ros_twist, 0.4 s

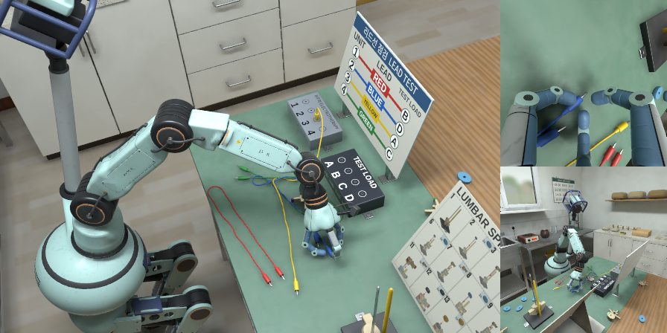R 530 -363 15, 3 -52 -85, -84 -48 26, 26, tips 0 -21 133, 18 10 132, -18 10 132. Base. Camera 178 -1123 1322, 15 65 -74, 94 -32 -10

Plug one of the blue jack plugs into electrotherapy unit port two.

twist: {linear: {x: 0.004, y: -0.007, z: -0.020}, angular: {x: 0.01, y: 0.01, z: 0.02}}
gripper: {position: 0.025}
thumb: {thumb_x: 0.000, thumb_y: 0.000, thumb_z: 0.000}
index: {index_x: 0.000, index_y: 0.000, index_z: 0.000}
middle: {middle_x: 0.000, middle_y: 0.000, middle_z: 0.000}
cmd_vel: {linear: {x: 0.000, y: 0.000}, angular: {z: 0.000}}
